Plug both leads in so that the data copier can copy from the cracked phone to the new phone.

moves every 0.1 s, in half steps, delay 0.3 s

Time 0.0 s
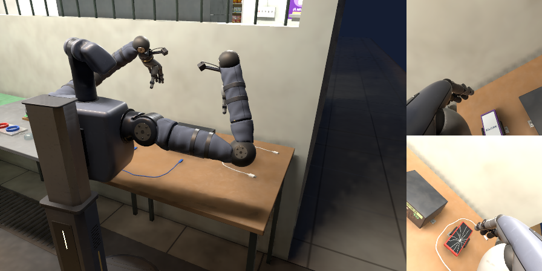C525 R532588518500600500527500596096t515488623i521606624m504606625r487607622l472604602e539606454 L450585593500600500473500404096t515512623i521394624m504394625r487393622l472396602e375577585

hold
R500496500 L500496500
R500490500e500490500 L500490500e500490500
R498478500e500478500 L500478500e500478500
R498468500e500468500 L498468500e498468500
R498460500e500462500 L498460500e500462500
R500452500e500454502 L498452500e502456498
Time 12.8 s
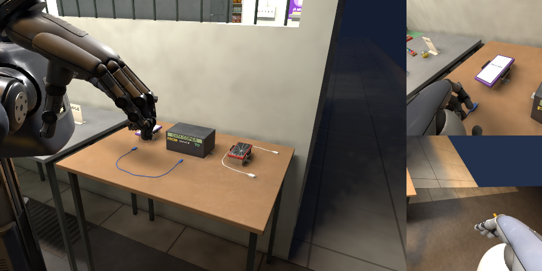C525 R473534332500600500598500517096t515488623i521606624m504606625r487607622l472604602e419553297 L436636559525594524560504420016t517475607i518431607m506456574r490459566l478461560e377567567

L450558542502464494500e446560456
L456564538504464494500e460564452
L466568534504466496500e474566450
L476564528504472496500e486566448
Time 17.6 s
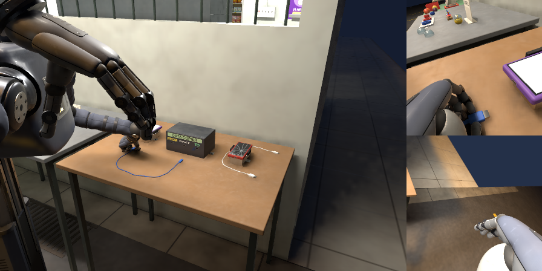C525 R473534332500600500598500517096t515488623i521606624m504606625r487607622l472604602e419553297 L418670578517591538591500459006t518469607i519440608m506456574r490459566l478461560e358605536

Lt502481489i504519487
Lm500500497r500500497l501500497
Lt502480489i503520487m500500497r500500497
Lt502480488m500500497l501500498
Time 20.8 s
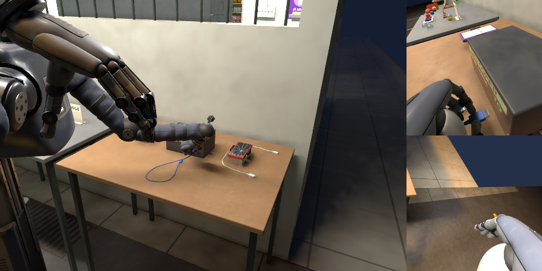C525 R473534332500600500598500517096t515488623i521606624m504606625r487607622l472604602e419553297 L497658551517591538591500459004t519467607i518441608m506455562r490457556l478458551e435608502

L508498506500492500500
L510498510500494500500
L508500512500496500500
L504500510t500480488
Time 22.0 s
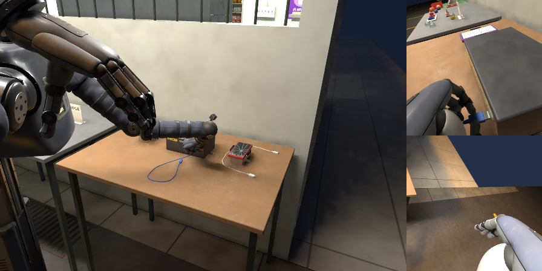C525 R473534332500600500598500517096t515488623i521606624m504606625r487607622l472604602e419553297 L499658554516591539593500463004t516467607i518441609m506455562r490457556l478458551e440604504

L500500500
L496500494
L494500492
L492500492
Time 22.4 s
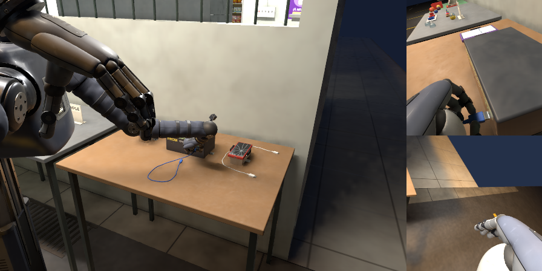C525 R473534331500600500598500517096t515488623i521606624m504606625r487607622l472604602e419553297 L499658554516591539593500463004t516467607i518441609m506455562r490457556l478458551e440604504

L494500496
hold
hold
L500500500
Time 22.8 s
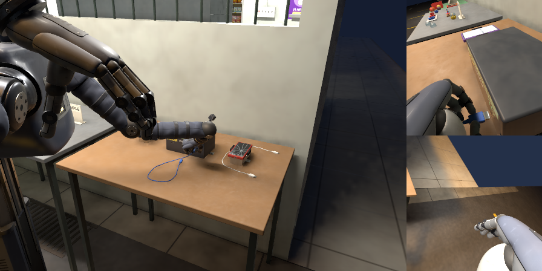C525 R473534332500600500598500517096t515488623i521606624m504606625r487607622l472604602e419553297 L498658553516591539593500463004t516467607i518441609m506455562r490457556l478458551e438605503

hold
L502498504500494500500
L504498506500488500500
L504498508500490500500
L504500506
L502500506
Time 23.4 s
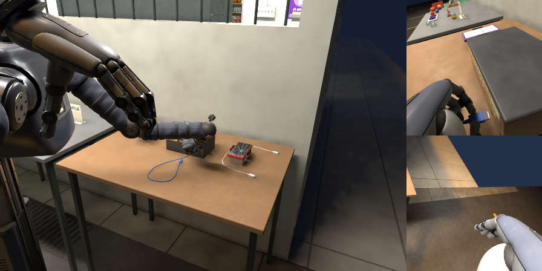C525 R473534332500600500598500517096t515488623i521606624m504606625r487607622l472604602e419553297 L498658553515591539594500465004t516467607i518441609m506455562r490457556l478458551e439605503

L502500506
hold
L502500504
L502500504
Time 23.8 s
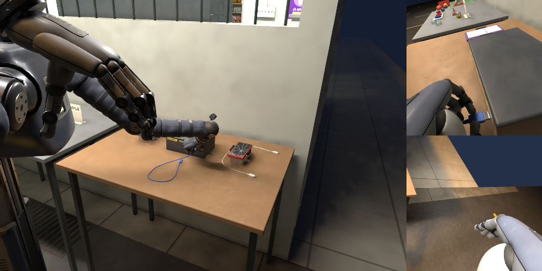C525 R473534332500600500598500517096t515488623i521606624m504606625r487607622l472604602e419553297 L498658554513591540595500469004t516467607i518441609m506455562r490457556l478458551e442602504

hold
hold
L502500506
L504500510
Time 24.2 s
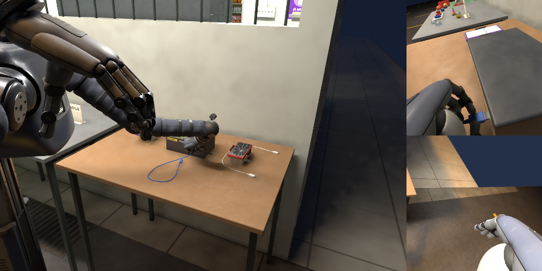C525 R473534331500600500598500517096t515488623i521606624m504606625r487607622l472604602e419553297 L499658555513591540595500469004t516467607i518441609m506455562r490457556l478458551e442601505

L504500512
L504500512500502500500
L506500514
L506502514
L506502514
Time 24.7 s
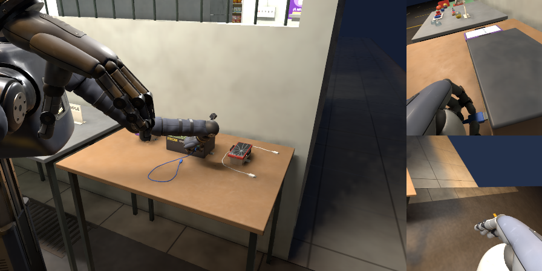C525 R473534331500600500598500517096t515488623i521606624m504606625r487607622l472604602e419553297 L499658555513591540595500469004t515467607i518441609m506455562r490457556l478458551e443601505

L508500514t506481488i505521485
L508500516500502500500
L508500516
hold
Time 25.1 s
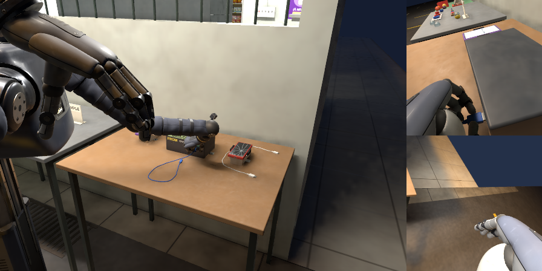C525 R473534331500600500598500517096t515488623i521606624m504606625r487607622l472604602e419553297 L499658556513591540595500468004t514467607i518441609m506455562r490457556l478458551e443600506

hold
hold
L502500506500508498500
L500500502500514498500
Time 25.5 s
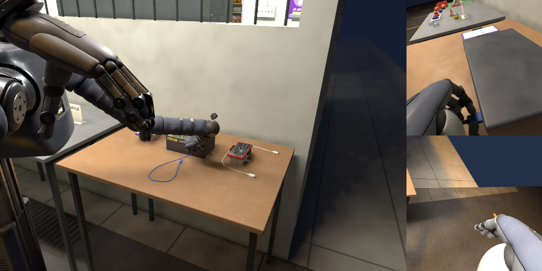C525 R473534331500600500598500517096t515488623i521606624m504606625r487607622l472604602e419553297 L500658557513591539595500467004t514467607i518441609m506455562r490457556l478458551e444599506

L498502498500516500500
L496502494502516500500
hold
hold
